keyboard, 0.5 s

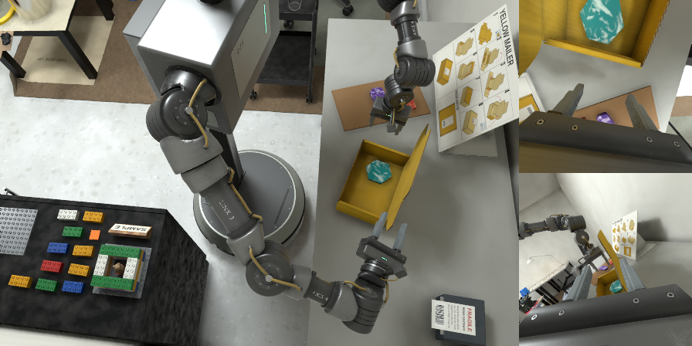R 274 1050 316, 44 0 90, 85 32 -42, 51. L 328 1201 690, 1 100 0, -91 1 41, 76. Base. Camera 2101, -7 91 41, 100 7 0

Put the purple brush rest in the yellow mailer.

L> d15 f13 w122 q30
